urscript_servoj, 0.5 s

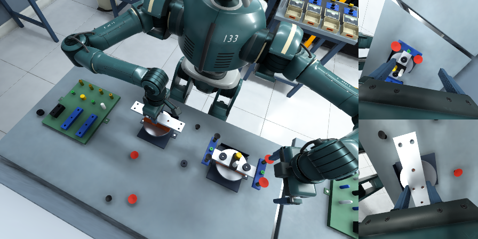R joints 82 32 -81 123 -93 98 0, 340 -82 119, 0 -2 -100, 100 0 0, 40. L joints 93 70 -76 108 -83 107 -31, 408 346 216, -1 1 -100, 94 33 -1, 110. Torso joints 401. Base. Camera 629 108 757, -44 -15 -89, -43 90 6
servoj([1.4277, 0.5593, -1.4202, 2.1439, -1.6308, 1.7140, -0.0029]) # right
rq_move(163) # right
servoj([1.6265, 1.2150, -1.3192, 1.8892, -1.4519, 1.8643, -0.5361]) # left
rq_move(0) # left
set_torso([0.401])
set_base([0.000, 0.000, 0.0000])

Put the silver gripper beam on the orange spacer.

servoj([1.4124, 0.5701, -1.4256, 2.1450, -1.6443, 1.6963, -0.0227]) # right
rq_move(190) # right
